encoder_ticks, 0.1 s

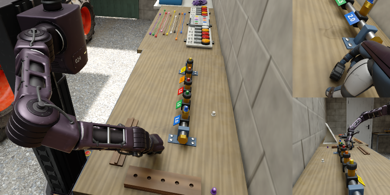R joints 81 64 -115 99 118 -28 -34, 434 -199 866, -20 17 -97, 66 75 -1, 33, tips 13 8 104, 12 71 106, 6 37 62, -8 34 55, -18 32 50. Torso joints 703. Base. Camera 532 -716 1495, -16 78 -60, 98 21 0
2972,2771,738,3180,3396,1727,1663,33,13,8,104,12,71,106,6,37,62,-8,34,55,-18,32,50,703,0,0,2048

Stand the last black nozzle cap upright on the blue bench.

2890,2747,830,3069,3577,1601,1538,33,12,7,104,13,71,105,6,37,62,-8,34,55,-18,32,49,703,0,0,2048
